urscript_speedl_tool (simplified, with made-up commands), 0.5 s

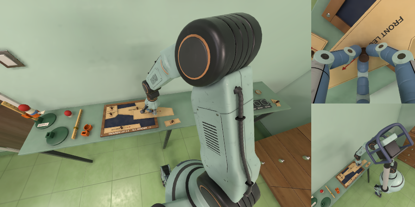R -19 618 368, 0 100 1, -38 -1 92, 10, tips 0 -12 146, 12 7 146, -12 6 147. Base. Camera 713, 0 82 57, 100 0 0

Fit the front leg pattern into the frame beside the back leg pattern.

speedl(in_tool([0.261, 0.064, 0.005, 0.01, 0.01, -0.02]), a=5)
rq_move(255)
set_thumb([0.000, 0.000, 0.000])
set_index([0.000, 0.000, 0.000])
set_middle([0.000, 0.000, 0.000])
set_base([0.000, 0.000, 0.000])
